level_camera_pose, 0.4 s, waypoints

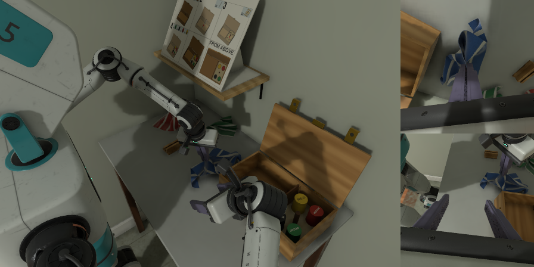R -11 593 442, -42 70 58, 82 0 58, 80. L -19 709 707, 14 95 28, -96 6 29, 2. Base. Camera 818, -4 64 77, 100 5 0
R497648360458570558582500558080 L495677427514595528404506529002 B500500500

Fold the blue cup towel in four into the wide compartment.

R497648360459570558582500557080 L484670424511598515401509513000
